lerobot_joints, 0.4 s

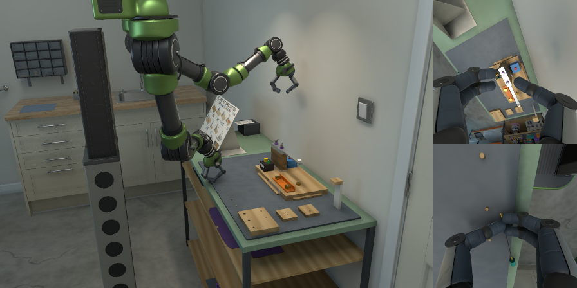R joints -65 17 64 -38 -63 -110, 356 227 9, 0 0 -100, -99 -12 0, 0, tips 0 -8 129, 12 4 131, -12 5 131. L joints 12 53 67 21 -91 143, 758 338 381, -5 8 -100, 87 -49 -8, 26, tips 0 22 129, 12 -21 131, -12 -21 131. Torso joints 764. Base. Camera -46 -1343 778, 24 91 -34, 96 -27 -3
{"right_j1.pos": -65.1, "right_j2.pos": 17.4, "right_j3.pos": 64.4, "right_j4.pos": -37.8, "right_j5.pos": -63.2, "right_j6.pos": -109.9, "right_grip.pos": 0, "right_thumb_x.pos": 0.0, "right_thumb_y.pos": -7.9, "right_thumb_z.pos": 128.7, "right_index_x.pos": 11.5, "right_index_y.pos": 4.1, "right_index_z.pos": 130.8, "right_middle_x.pos": -11.5, "right_middle_y.pos": 4.5, "right_middle_z.pos": 131.0, "left_j1.pos": 11.9, "left_j2.pos": 53.0, "left_j3.pos": 67.3, "left_j4.pos": 21.0, "left_j5.pos": -90.7, "left_j6.pos": 143.2, "left_grip.pos": 21, "left_thumb_x.pos": 0.0, "left_thumb_y.pos": 22.2, "left_thumb_z.pos": 129.3, "left_index_x.pos": 11.5, "left_index_y.pos": -21.1, "left_index_z.pos": 130.8, "left_middle_x.pos": -11.5, "left_middle_y.pos": -21.3, "left_middle_z.pos": 130.9, "t1.pos": 763.9, "forward.pos": 0.0, "left.pos": 0.0, "turn_left.pos": 0.0}

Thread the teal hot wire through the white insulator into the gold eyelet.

{"right_j1.pos": -65.2, "right_j2.pos": 17.3, "right_j3.pos": 64.5, "right_j4.pos": -37.6, "right_j5.pos": -63.4, "right_j6.pos": -110.1, "right_grip.pos": 0, "right_thumb_x.pos": 0.0, "right_thumb_y.pos": -6.0, "right_thumb_z.pos": 127.2, "right_index_x.pos": 11.5, "right_index_y.pos": 1.1, "right_index_z.pos": 128.7, "right_middle_x.pos": -11.5, "right_middle_y.pos": 1.7, "right_middle_z.pos": 128.8, "left_j1.pos": 11.9, "left_j2.pos": 53.1, "left_j3.pos": 67.3, "left_j4.pos": 20.9, "left_j5.pos": -90.7, "left_j6.pos": 143.2, "left_grip.pos": 21, "left_thumb_x.pos": 0.0, "left_thumb_y.pos": 21.7, "left_thumb_z.pos": 128.9, "left_index_x.pos": 11.5, "left_index_y.pos": -21.5, "left_index_z.pos": 130.7, "left_middle_x.pos": -11.5, "left_middle_y.pos": -21.7, "left_middle_z.pos": 130.2, "t1.pos": 763.7, "forward.pos": -0.1, "left.pos": -0.1, "turn_left.pos": 0.0}
